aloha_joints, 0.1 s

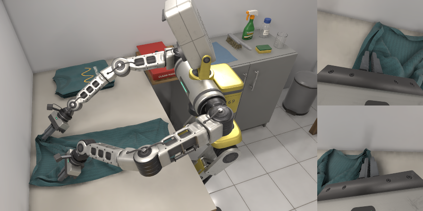R joints 87 10 -133 38 -5 3 -51, 760 -120 827, 80 33 -50, 38 -92 0, 4. L joints 81 17 -102 61 -130 49 66, 685 112 802, 67 1 -74, 2 -100 0, 9. Torso joints 333. Base. Camera 423 779 1748, -18 -71 -68, -97 25 -1
[1.420, 0.295, -1.776, 1.063, -2.265, 0.854, 1.148, 0.08, 1.514, 0.183, -2.322, 0.666, -0.084, 0.051, -0.895, 0.04, 0.333, 0.000, 0.000, 0.000]

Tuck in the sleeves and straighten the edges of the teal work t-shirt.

[1.421, 0.301, -1.776, 1.065, -2.266, 0.852, 1.147, 0.03, 1.515, 0.182, -2.325, 0.666, -0.083, 0.049, -0.892, 0.00, 0.333, 0.000, 0.000, 0.000]
